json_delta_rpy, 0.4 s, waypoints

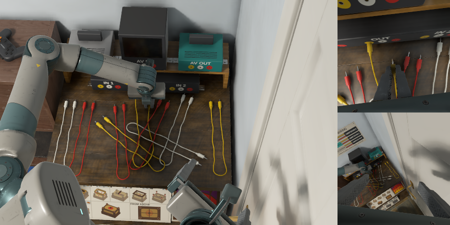R 305 -222 676, 66 30 -69, 5 -93 -36, 128. L 680 344 27, 20 17 -96, 66 -75 0, 11. Base. Camera -41 -419 1527, 41 38 -83, 66 -75 -1

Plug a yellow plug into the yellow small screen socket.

{"right": {"position": {"x": -0.8, "y": -0.1, "z": 0.2}}, "left": {"position": {"x": -12.4, "y": 4.7, "z": 87.3}, "rotation": {"roll": -0.1, "pitch": 0.0, "yaw": -1.1}, "grip": 0.00}, "base": {"forward": -0.1, "left": 0.0, "turn_left": 0.0}}
